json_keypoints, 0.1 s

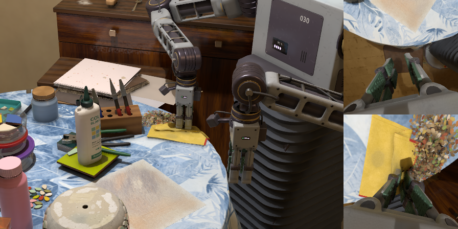R 388 -162 782, 0 0 -100, -68 -73 0, 11. L 570 304 941, 0 1 -100, -58 -81 0, 30. Camera 1283 1019 1659, -50 -71 -50, -82 56 3
{"right": {"points": [388.9, -161.8, 901.9, 398.8, -150.5, 781.8, 377.9, -173.2, 781.9]}, "left": {"points": [570.2, 302.5, 1061.2, 555.0, 283.1, 941.1, 584.3, 324.0, 941.3]}}

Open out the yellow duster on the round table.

{"right": {"points": [388.5, -162.2, 898.7, 396.6, -152.7, 778.6, 379.1, -171.6, 778.7]}, "left": {"points": [570.7, 302.5, 1060.9, 555.5, 283.1, 940.8, 584.7, 324.0, 941.0]}}
